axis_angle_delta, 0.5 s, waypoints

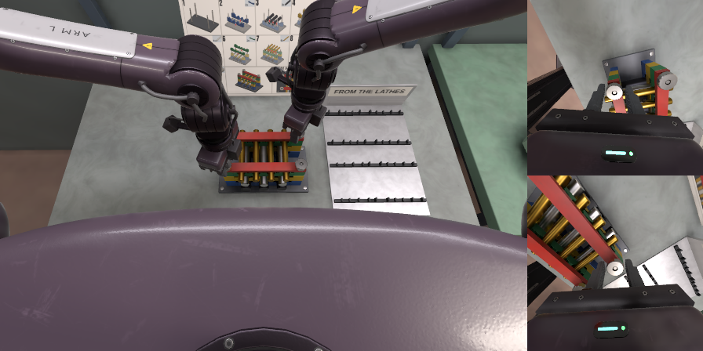R 452 -90 132, 0 0 -100, 85 -53 0, 37. L 361 92 132, 0 0 -100, 95 -30 0, 37. Base. Head 0 68. Camera 114 1 674, 37 0 -93, 0 -100 0

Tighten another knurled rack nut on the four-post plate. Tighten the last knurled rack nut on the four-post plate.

right position: 0.0 -0.1 0.0; rotation: 0.00 0.00 1.00 64.0
left position: -0.1 -0.1 0.0; rotation: 0.00 0.00 1.00 63.9
base: 0.0 0.0 0.0
